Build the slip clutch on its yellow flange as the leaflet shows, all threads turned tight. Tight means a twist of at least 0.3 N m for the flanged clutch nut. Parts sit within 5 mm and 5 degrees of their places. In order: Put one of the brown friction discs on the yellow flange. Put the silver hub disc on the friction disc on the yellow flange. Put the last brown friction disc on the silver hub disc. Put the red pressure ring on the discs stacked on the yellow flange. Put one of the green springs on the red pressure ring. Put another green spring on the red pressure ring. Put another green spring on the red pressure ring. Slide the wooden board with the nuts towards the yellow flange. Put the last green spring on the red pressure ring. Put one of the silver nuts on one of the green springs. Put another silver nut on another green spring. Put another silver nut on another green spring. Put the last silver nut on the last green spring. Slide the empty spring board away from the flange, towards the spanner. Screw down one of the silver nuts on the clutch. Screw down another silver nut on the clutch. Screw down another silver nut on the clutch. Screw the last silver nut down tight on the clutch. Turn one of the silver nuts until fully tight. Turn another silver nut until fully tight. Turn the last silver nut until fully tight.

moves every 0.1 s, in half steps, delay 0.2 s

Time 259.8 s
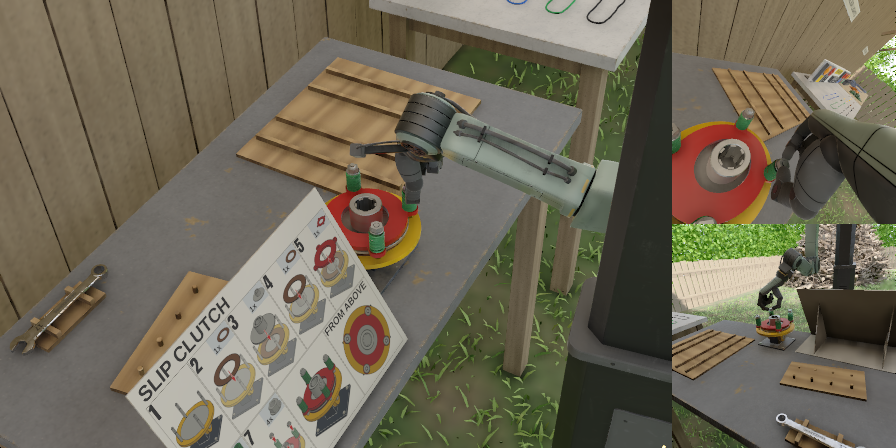C544 R517749530499600500515500599005t522539628i524571631m508554576r487551568e595704466

R498500498500542500500t500499500i500501500
R500500498500520500500
R500500500t500499500i500501500
Rt501498500i500502500
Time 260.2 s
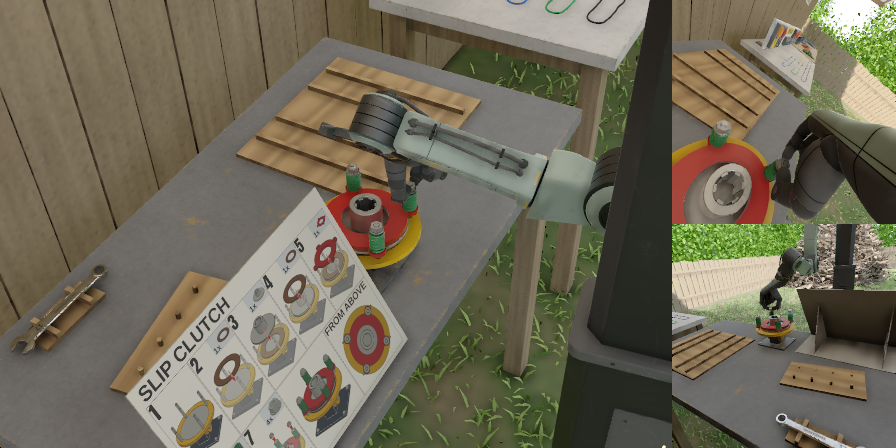C544 R517749530500600501557500582006t521538628i524572632m508554576r487551568e583702470

Rt500495500i499505499
Rt500494500i499506499m500499506r500498505
Rt500497501m500498509r500499506
R500500500500498500500t501500501i500502500m500498509r500499506
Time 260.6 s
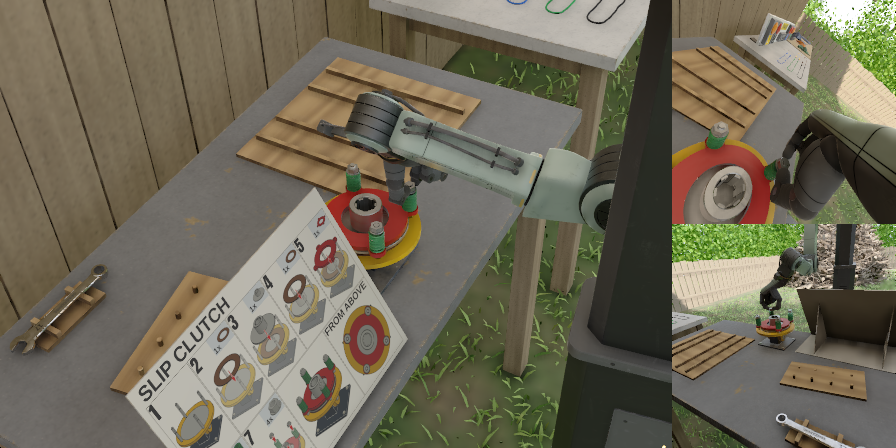C544 R517749530500600500559500580009t522536628i524574631m508554576r487551568e582701471

R500500500500490500500t501502501m500500507r500499506
R500500500500472500500m500500505r500498505
R500500502500446500500r500499504
R502500504500424500500t500501500i500499500
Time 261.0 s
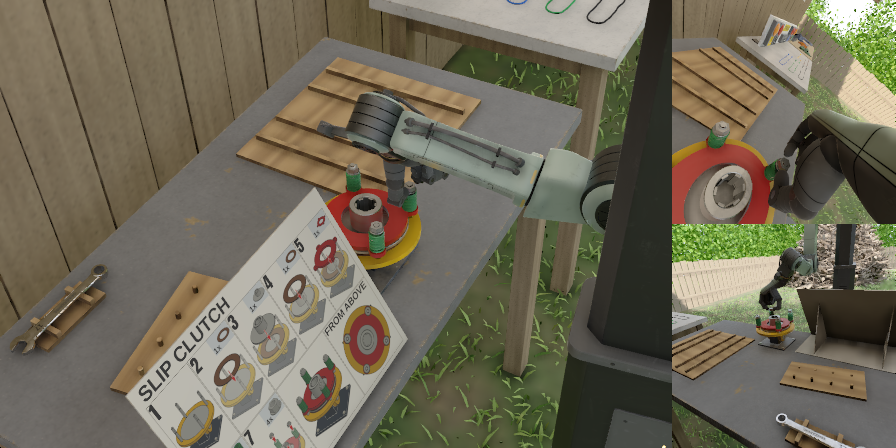C544 R517749530500600500557500582013t522533629i523579631m508552586r487550575e583702470

R502500502500420502500m500500501
R500500502500426502500
R498500502500430502500
R498500502500432502500
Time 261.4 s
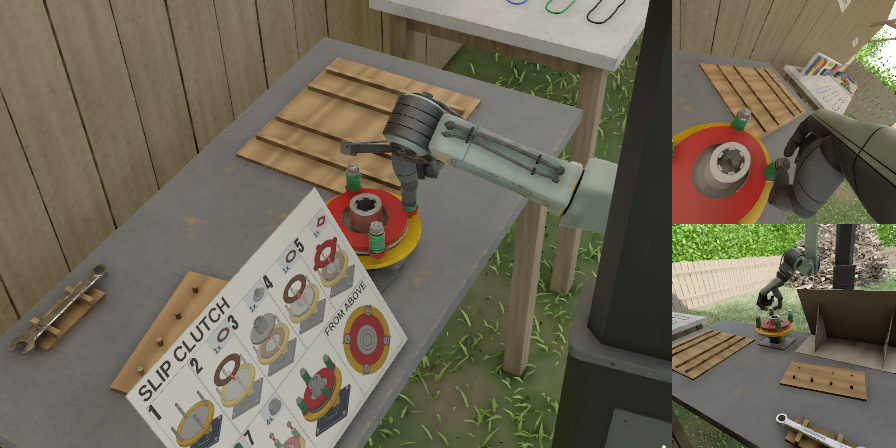C544 R517749530501600500510500600012t522534629i523578631m508552589r487549579e596704466

R498498502500438502500
R498498502500444502500
R500500502500446502500
R500500502500446502500
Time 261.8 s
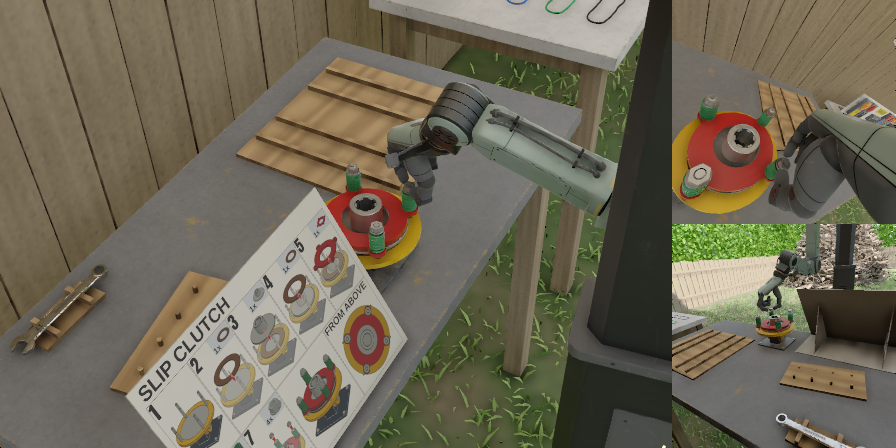C544 R516749531501600500459501591012t522535629i523578631m508552589r487549579e606705462

R498500500500446502500
R498500500500446502500
R498500500500446500500
R498500500500444500500
